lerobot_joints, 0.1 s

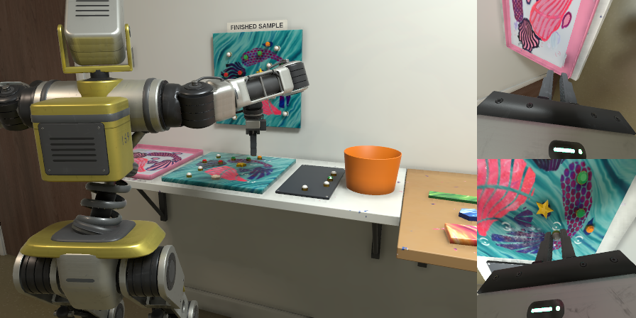R joints 105 53 -117 84 -79 77 -62, 498 -331 65, 0 0 -100, 100 1 0, 16. L joints 116 80 -116 126 -104 56 -59, 445 282 131, 54 -20 -82, -77 28 -57, 14. Torso joints 339. Base. Camera -869 -394 416, 96 8 -27, 8 -100 -2
{"right_j1.pos": 105.3, "right_j2.pos": 52.6, "right_j3.pos": -116.6, "right_j4.pos": 84.4, "right_j5.pos": -79.3, "right_j6.pos": 76.7, "right_j7.pos": -62.4, "right_grip.pos": 15, "left_j1.pos": 116.5, "left_j2.pos": 80.1, "left_j3.pos": -116.4, "left_j4.pos": 126.4, "left_j5.pos": -103.7, "left_j6.pos": 56.0, "left_j7.pos": -59.0, "left_grip.pos": 13, "t1.pos": 339.0, "forward.pos": 0.0, "left.pos": 0.0, "turn_left.pos": 0.0}

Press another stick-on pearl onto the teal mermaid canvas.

{"right_j1.pos": 104.6, "right_j2.pos": 52.6, "right_j3.pos": -116.6, "right_j4.pos": 84.4, "right_j5.pos": -79.6, "right_j6.pos": 75.9, "right_j7.pos": -62.4, "right_grip.pos": 0, "left_j1.pos": 116.5, "left_j2.pos": 80.2, "left_j3.pos": -116.4, "left_j4.pos": 126.4, "left_j5.pos": -103.7, "left_j6.pos": 56.0, "left_j7.pos": -59.1, "left_grip.pos": 13, "t1.pos": 339.1, "forward.pos": 0.0, "left.pos": 0.0, "turn_left.pos": 0.0}
